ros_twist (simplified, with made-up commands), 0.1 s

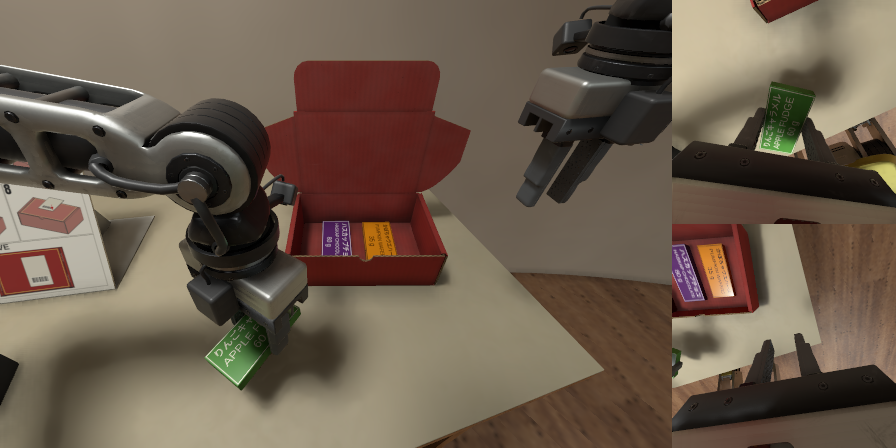R 327 -288 205, 1 0 -100, 0 -100 0, 30. L 284 48 86, -5 6 -100, -67 -74 -1, 51. Base. Head -10 42. Camera 123 -14 378, 73 -13 -67, -17 -99 0

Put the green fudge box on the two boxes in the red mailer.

right_twist: {linear: {x: 0.000, y: 0.000, z: 0.000}, angular: {x: 0.00, y: 0.00, z: 0.00}}
right_gripper: {position: 0.030}
left_twist: {linear: {x: 0.143, y: -0.128, z: 0.101}, angular: {x: -0.09, y: -0.10, z: 0.90}}
left_gripper: {position: 0.048}
cmd_vel: {linear: {x: 0.000, y: 0.000}, angular: {z: 0.00}}
head: {pan: 0.00, tilt: 0.00}
